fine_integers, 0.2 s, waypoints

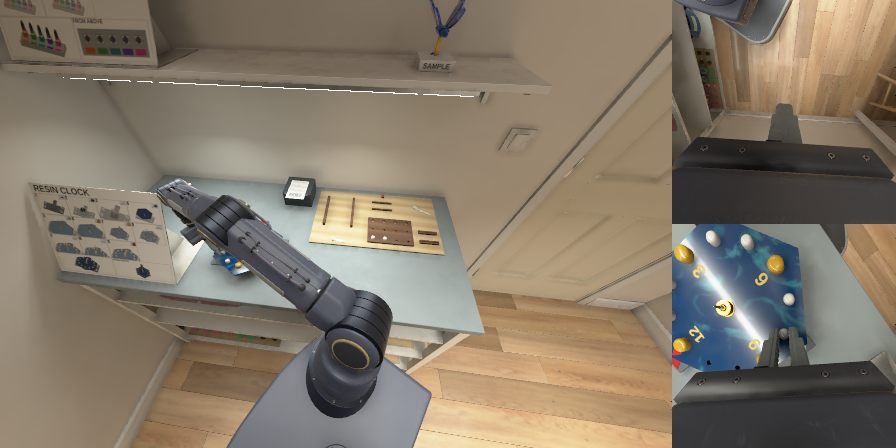R 591 -184 57, -40 1 -92, 5 100 -1, 12. L 172 380 251, 1 0 -100, -48 88 0, 0. Base. Head -54 49. Camera 19 -63 686, 39 -53 -75, -81 -59 0
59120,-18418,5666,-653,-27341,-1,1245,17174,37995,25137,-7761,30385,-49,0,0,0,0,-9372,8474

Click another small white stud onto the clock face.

59516,-18332,6585,-699,-27598,-18,0,17153,38021,25132,-7520,30407,-62,0,3,-3,0,-9348,8474
